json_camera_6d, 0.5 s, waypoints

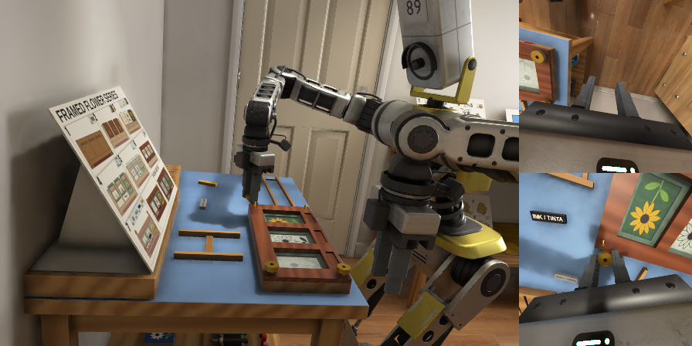R -24 56 985, -10 95 28, 59 29 -75, 23. L 183 149 553, -10 95 28, 11 30 -95, 36. Base. Camera 403, 10 -95 -28
{"right": {"position": [-0.024, 0.056, 0.985], "rotation": [0.801, -0.087, 0.592, 0.590, 0.287, -0.755], "gripper": 0.023}, "left": {"position": [0.183, 0.149, 0.553], "rotation": [0.989, 0.066, 0.136, 0.111, 0.295, -0.949], "gripper": 0.036}, "base": [0.000, 0.000, 0.000]}

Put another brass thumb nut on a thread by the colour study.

{"right": {"position": [-0.011, 0.061, 0.998], "rotation": [0.801, -0.087, 0.592, 0.589, 0.288, -0.755], "gripper": 0.014}, "left": {"position": [0.182, 0.149, 0.553], "rotation": [0.990, 0.065, 0.126, 0.101, 0.297, -0.949], "gripper": 0.036}, "base": [0.000, 0.000, 0.000]}
